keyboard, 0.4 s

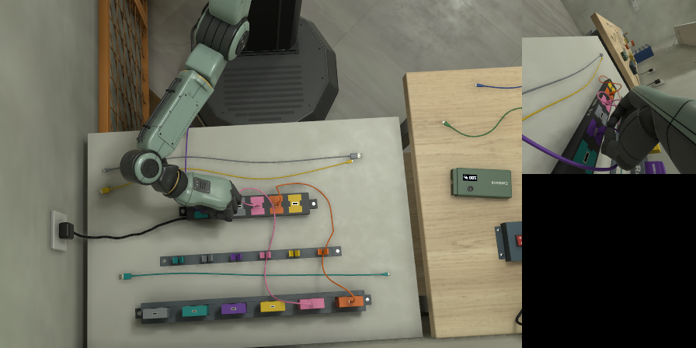R -95 1367 186, 12 92 -38, 99 -10 6, 0, tips 22 49 129, 24 68 131, 8 52 90, -14 48 80. Base. Camera 2269, 0 98 20, 100 0 0

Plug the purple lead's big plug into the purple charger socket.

> d1 f7 w2 l3 thumb 1 0 -2 index 1 -2 -1 middle 0 0 -3 ring 0 1 -3
